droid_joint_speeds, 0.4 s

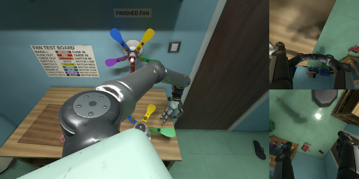R joints -37 144 47 102 -76 38 54, 523 -270 459, 0 0 -100, 0 100 0, 126, tips 0 -75 145, 23 74 147, 0 74 147, -23 74 147. L joints 79 37 -123 45 -58 41 -90, 563 392 58, -16 -34 -93, 96 -26 -7, 12, tips 0 17 129, 23 -88 140, 0 -12 130, -23 -84 142. Torso joints 876. Base. Head 64 42. Camera 94 76 788, 32 66 -68, 90 -44 0

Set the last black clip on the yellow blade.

[0.00, 0.00, 0.00, 0.00, 0.00, 0.00, 0.00, 0.00, 0.000, 0.000, 0.000, 0.000, 0.000, 0.000, 0.000, 0.000, 0.000, 0.000, 0.000, 0.000, 0.51, 0.38, 0.15, 1.03, -0.28, -0.79, 0.19, 1.00, 0.000, 0.000, 0.000, 0.000, 0.000, 0.000, 0.000, 0.000, 0.000, 0.000, 0.003, 0.002, 0.000, 0.000, 0.000, 0.000, 0.00, 0.00]
